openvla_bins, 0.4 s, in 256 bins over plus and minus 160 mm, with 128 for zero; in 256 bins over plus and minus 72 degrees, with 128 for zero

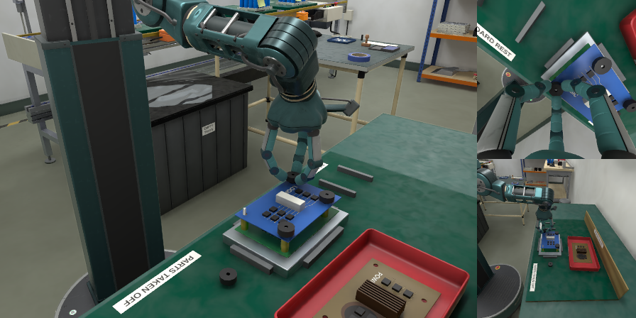R 97 25 707, 0 89 45, -43 41 -81, 20, tips 0 -19 152, 16 9 152, -15 9 152. Base. Camera 428, 0 -89 -46

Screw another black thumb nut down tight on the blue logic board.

128 127 128 128 203 166 10 128 121 131 134 132 132 121 132 131 128 128 128
